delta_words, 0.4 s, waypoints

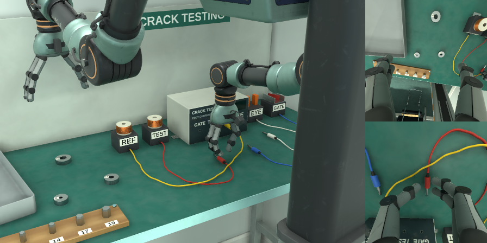R 120 570 1159, 0 100 0, -84 0 -55, 22, tips 0 -20 145, 12 19 147, -12 19 147. L -320 337 1036, 0 100 0, 79 0 61, 126, tips 0 75 145, 12 -74 147, -12 -74 147. Base. Camera 616, 0 38 92, 100 0 0

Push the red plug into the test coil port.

R down 28 near 4 cw 5 close 1t500500501i500500500m500500500 L right 0 B500500500
